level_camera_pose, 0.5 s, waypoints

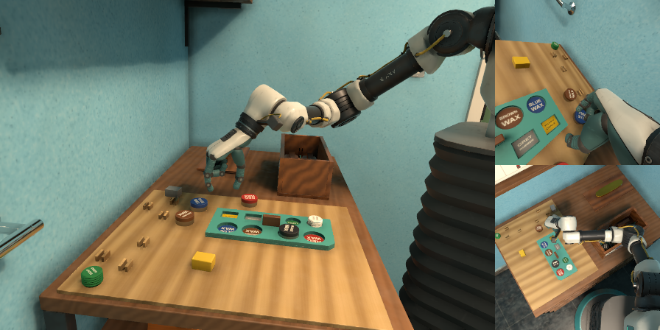R -44 310 753, 0 100 0, -95 0 -32, 31, tips 15 15 124, 15 79 125, 6 44 74, -10 40 65, -22 40 59. Base. Camera 395, 2 32 95, 100 -5 0
R489578438500600500405500468031t500500500i500500500m500500500r500500500l500500500 B500500500

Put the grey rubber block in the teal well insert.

R454578463500600500402500519031r500501501l501499501
